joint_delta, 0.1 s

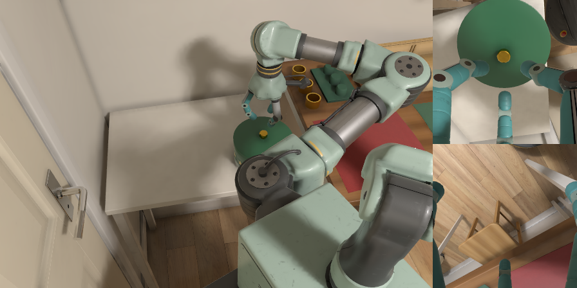R joints 90 4 -78 107 -132 128 148, 378 59 154, 0 0 -100, 0 100 0, 142, tips 0 -82 147, 71 41 147, -71 41 147. L joints 99 2 77 127 37 116 95, 243 489 184, 0 0 -100, -8 -100 0, 43, tips 0 30 147, 26 -15 146, -26 -15 147. Torso joints 284. Base. Camera -197 -73 884, 30 58 -75, 87 -50 -4

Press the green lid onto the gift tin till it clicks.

R500500500499500500500500 L519498489490479497510499t500500500i500500500m501500500 B500500500
